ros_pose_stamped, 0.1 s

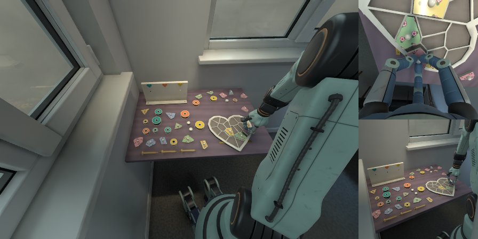R 263 -327 47, 1 -1 -100, 77 -64 1, 7, tips 0 -10 147, 10 6 147, -11 7 147. Base. Camera 53 184 632, 57 -21 -79, -35 -94 0
pose: {position: {x: 0.2633, y: -0.3265, z: 0.0467}, orientation: {x: 0.904, y: 0.427, z: 0.001, w: 0.004}}
gripper: {position: 0.0070}
thumb: {thumb_x: 0.0000, thumb_y: -0.0104, thumb_z: 0.1466}
index: {index_x: 0.0097, index_y: 0.0056, index_z: 0.1467}
middle: {middle_x: -0.0110, middle_y: 0.0067, middle_z: 0.1466}
base: {forward: 0.0000, left: 0.0000, turn_left: 0.000}

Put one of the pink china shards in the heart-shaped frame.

pose: {position: {x: 0.2632, y: -0.3263, z: 0.0446}, orientation: {x: 0.905, y: 0.426, z: 0.001, w: 0.004}}
gripper: {position: 0.0000}
thumb: {thumb_x: 0.0000, thumb_y: -0.0029, thumb_z: 0.1433}
index: {index_x: 0.0000, index_y: 0.0006, index_z: 0.1414}
middle: {middle_x: -0.0003, middle_y: 0.0001, middle_z: 0.1409}
